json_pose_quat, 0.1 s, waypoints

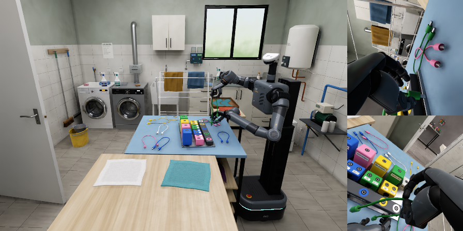R 496 -28 286, 1 0 -100, 99 -16 1, 0, tips 18 46 108, 25 60 108, 6 45 63, -14 43 56. L 495 -32 77, 67 -16 -72, -5 96 -26, 33, tips 17 -22 124, 26 -72 125, 6 -71 125, -15 -72 121. Base. Camera 958 1625 736, -6 -94 -34, -100 6 0
{"right": {"position": [0.496, -0.028, 0.286], "rotation": [0.001, 0.760, 0.650, 0.004], "gripper": 0.000, "thumb": [0.018, 0.046, 0.108], "index": [0.025, 0.060, 0.108], "middle": [0.006, 0.045, 0.063], "ring": [-0.014, 0.043, 0.056]}, "left": {"position": [0.495, -0.032, 0.077], "rotation": [0.355, -0.070, 0.925, -0.113], "gripper": 0.033, "thumb": [0.017, -0.022, 0.124], "index": [0.026, -0.072, 0.125], "middle": [0.006, -0.071, 0.125], "ring": [-0.015, -0.072, 0.121]}, "base": [0.000, 0.000, 0.000]}

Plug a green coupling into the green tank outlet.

{"right": {"position": [0.496, -0.028, 0.287], "rotation": [-0.002, 0.760, 0.650, 0.008], "gripper": 0.001, "thumb": [0.020, 0.060, 0.098], "index": [0.024, 0.047, 0.101], "middle": [0.006, 0.044, 0.064], "ring": [-0.013, 0.043, 0.056]}, "left": {"position": [0.505, -0.032, 0.076], "rotation": [0.356, -0.070, 0.925, -0.113], "gripper": 0.020, "thumb": [0.018, -0.030, 0.122], "index": [0.025, -0.068, 0.124], "middle": [0.006, -0.070, 0.124], "ring": [-0.014, -0.067, 0.121]}}
